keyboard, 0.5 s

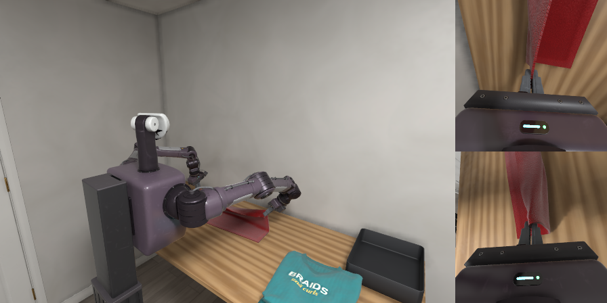R 210 651 1187, -60 76 26, 64 25 73, 3. L -199 637 1485, 13 97 19, -56 23 -80, 3. Base. Camera 779, 0 24 97, 100 0 0

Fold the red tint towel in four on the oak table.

R> a20 f16 s27 k8 e1 j3 x3 L> a21 f19 s30 i5 l4 x3
